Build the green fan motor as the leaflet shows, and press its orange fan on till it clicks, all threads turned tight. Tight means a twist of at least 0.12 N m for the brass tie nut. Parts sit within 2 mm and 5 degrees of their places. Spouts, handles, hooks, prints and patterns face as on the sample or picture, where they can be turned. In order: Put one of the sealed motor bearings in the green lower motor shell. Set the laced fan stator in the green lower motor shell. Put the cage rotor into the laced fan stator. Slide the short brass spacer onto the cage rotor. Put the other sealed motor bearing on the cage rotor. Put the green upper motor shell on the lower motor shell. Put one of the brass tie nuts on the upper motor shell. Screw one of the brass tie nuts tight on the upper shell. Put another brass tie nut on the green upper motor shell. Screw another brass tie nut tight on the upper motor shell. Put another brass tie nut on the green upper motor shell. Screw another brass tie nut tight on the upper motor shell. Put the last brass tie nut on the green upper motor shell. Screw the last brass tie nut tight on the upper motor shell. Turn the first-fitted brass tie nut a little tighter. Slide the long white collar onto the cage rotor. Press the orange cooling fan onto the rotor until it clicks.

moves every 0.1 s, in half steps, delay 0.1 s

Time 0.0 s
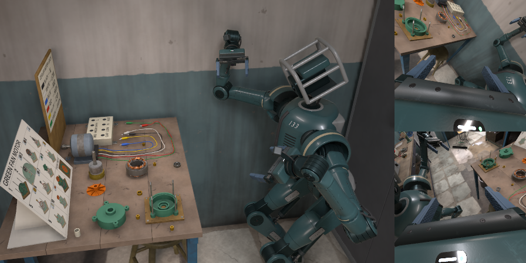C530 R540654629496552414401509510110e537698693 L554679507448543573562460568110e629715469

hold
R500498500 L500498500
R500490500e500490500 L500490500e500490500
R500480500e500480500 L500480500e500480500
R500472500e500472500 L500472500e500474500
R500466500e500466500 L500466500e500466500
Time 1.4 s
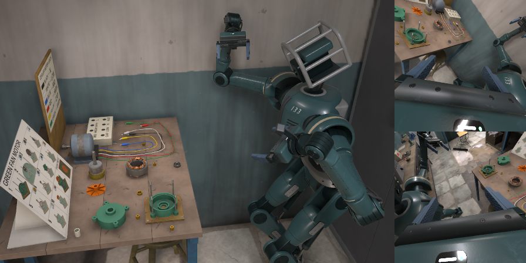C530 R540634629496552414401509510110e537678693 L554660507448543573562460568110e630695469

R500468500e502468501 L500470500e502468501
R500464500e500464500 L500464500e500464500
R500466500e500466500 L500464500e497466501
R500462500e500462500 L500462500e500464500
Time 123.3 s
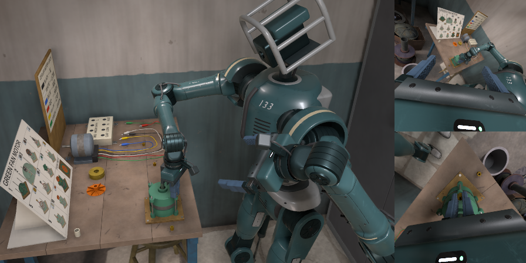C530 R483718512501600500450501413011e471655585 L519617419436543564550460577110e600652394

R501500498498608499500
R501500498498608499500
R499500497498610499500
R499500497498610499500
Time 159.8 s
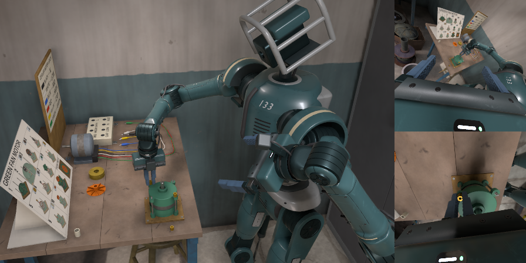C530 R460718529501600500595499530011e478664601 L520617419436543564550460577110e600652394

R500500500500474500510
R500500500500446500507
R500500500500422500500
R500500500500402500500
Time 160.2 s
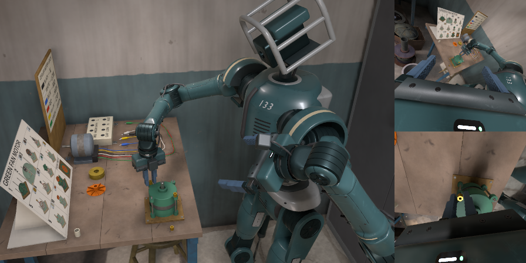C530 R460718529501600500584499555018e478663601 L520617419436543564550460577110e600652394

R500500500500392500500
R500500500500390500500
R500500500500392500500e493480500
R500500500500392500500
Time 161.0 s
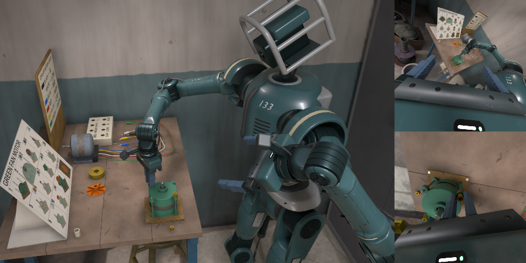C530 R460718530501600501439500579018e475657602 L520617419436543564550460577110e600652394

R500498500500392500500
R500500500500392500500
R500500500500390500500
R500500500500398500500
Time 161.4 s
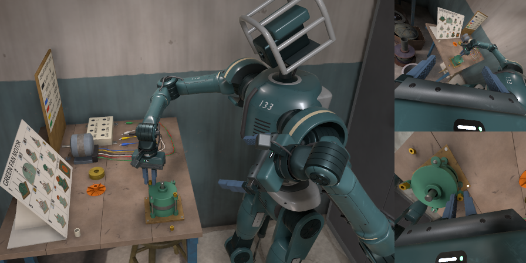C530 R460718529501600500400501508018e475655602 L520617419436543564550460577110e600652394

R500500500500436500500
hold
hold
hold
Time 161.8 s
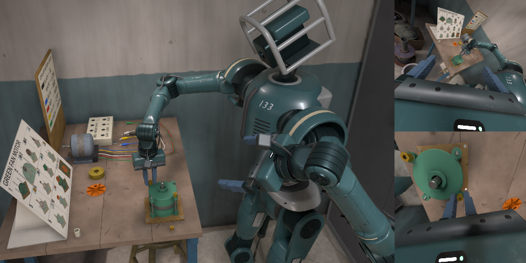C530 R460718529501600500405501470018e475654602 L520617419436543564550460577110e600652394

R500500500500524500489
R500500500500552500500
R500500500500576500500e500500500
R500500500500592500500
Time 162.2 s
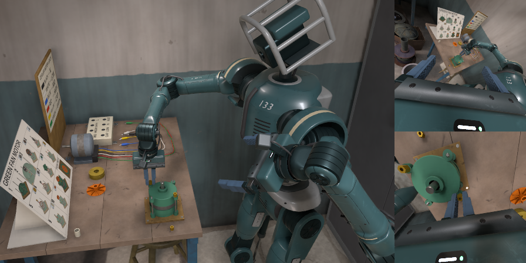C530 R460718530501600500400501496011e475654602 L520617419436543564550460577110e600652394

R500500500500596500500
R500500500500598500500
R500500500500600500504
R500500500500600500500
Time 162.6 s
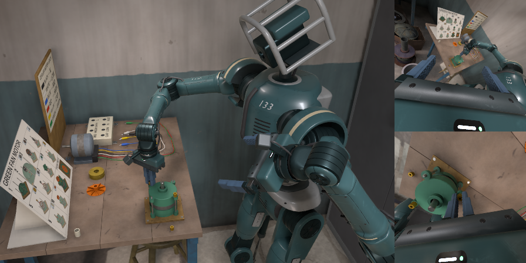C530 R460718530501600500424501565011e475656602 L520617419436543564550460577110e600652394

R500500500500600500500
R500500500500598500500
R500500500500598500500
R500500500500600500500
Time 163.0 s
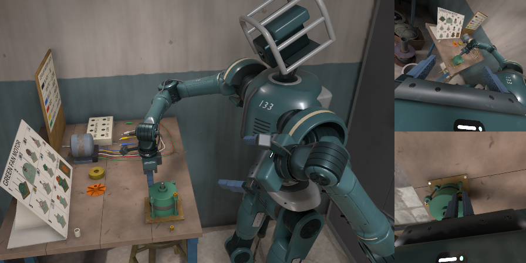C530 R460718529501600500489500599011e476659602 L520617419436543564550460577110e600652394

R500500500500600500500e501504498
R500500500502592501500
R500500500500556500500
R500500500500520500500
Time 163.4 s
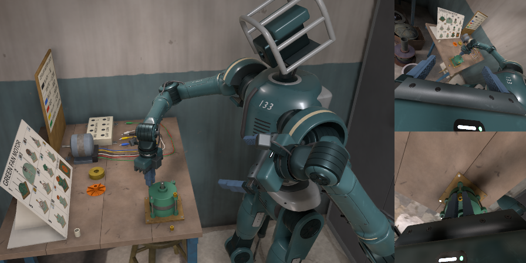C530 R460719529501600500555499583011e477660602 L520617419436543564550460577110e600652394

hold
hold
R500500500500524500500
R500500500500548500500
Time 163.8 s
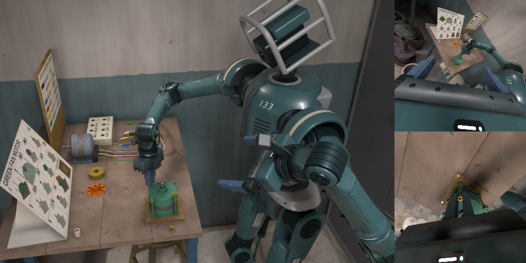C530 R460719529501600500561499579011e477661602 L520617419436543564550460577110e600652394

R500500500500556500500
R500500500500558500500
R500500500500560500500
R500500500500556500500
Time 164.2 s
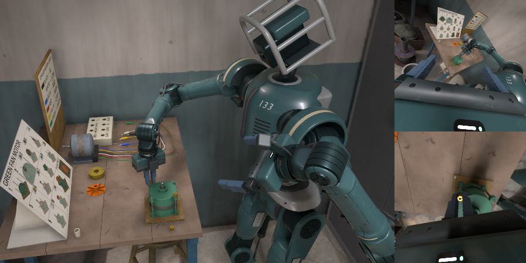C530 R460719529501600500589499546011e477663602 L520617419436543564550460577110e600652394

R500500500500534500500
hold
hold
R500500500500476500510
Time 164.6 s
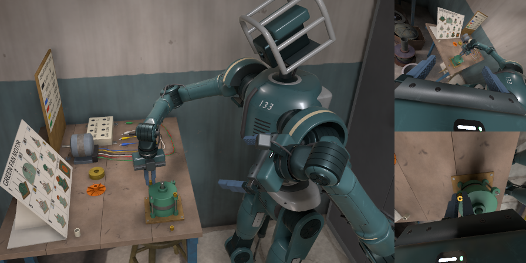C530 R460719529501600500596499527011e478664601 L520617419436543564550460577110e600652394

R500500500500448500507
R500500500500426500500
R500500500500410500500
R500500500500404500500
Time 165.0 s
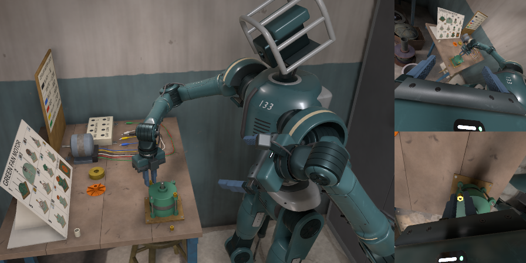C530 R460719529501600500576499565018e477663602 L520617419436543564550460577110e600652394

R500500500500402500500
R500500500500402500500
R499500502500402500500
R499500502500402500500
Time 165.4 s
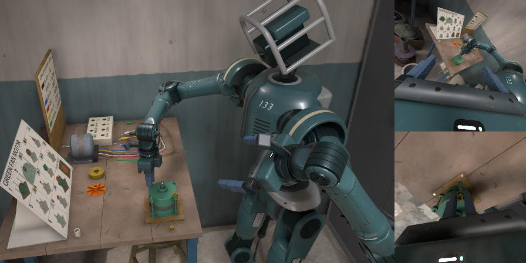C530 R460719529501600500512500599018e476660602 L520617419436543564550460577110e600652394

R500500500500402500500
R500498500500402500500e494482498
R500500500500410500500
R500500500500444500500
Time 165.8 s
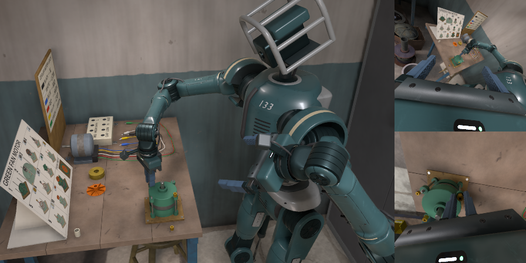C530 R460718530501600501441500581018e476657602 L520617419436543564550460577110e600652394

R500500500500480500500
hold
hold
R500500500500526500489
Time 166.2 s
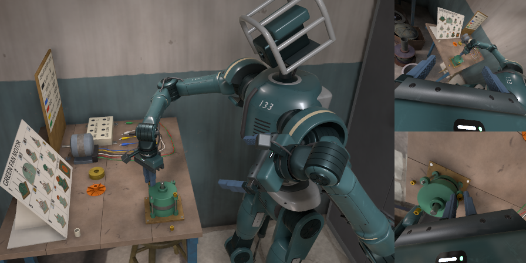C530 R460718529501600500428500570018e475656602 L520617419436543564550460577110e600652394

R500500500500552500500
R500500500500574500500
R500500500500590500500
R500500500500596500500
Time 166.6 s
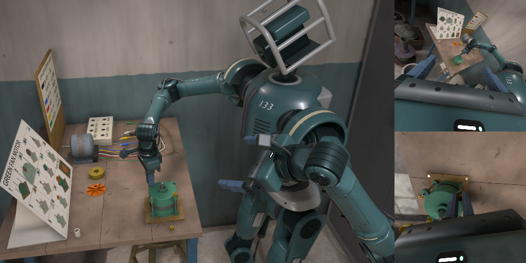C530 R460718529501600500465500594011e476657602 L520617419436543564550460577110e600652394

R500500500500596500500
R500500500500598500504
R500500500500598500500e503506499
R500500500500598500500
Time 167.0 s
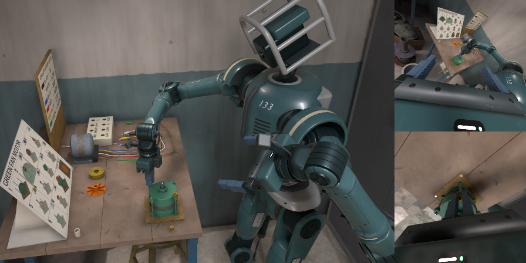C530 R460719529501600500538499592011e477660602 L520617419436543564550460577110e600652394

R500500500500596500500
R500500500500598500500
R500500500500592500500
R500500500500556500500
